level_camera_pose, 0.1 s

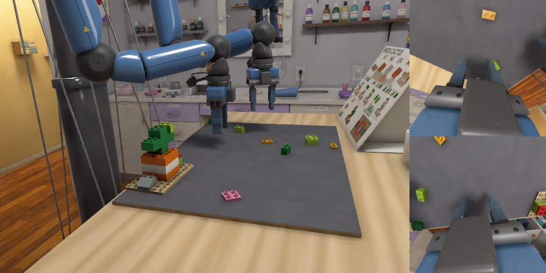R 34 251 906, 0 100 0, -29 0 -96, 49. L 177 218 1015, 0 100 0, -100 0 -8, 49. Base. Camera 321, -1 29 96, 100 5 0
R508563476500600500471500404049 L544555504500600500400500492049 B500500500

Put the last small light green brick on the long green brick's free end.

B503549473
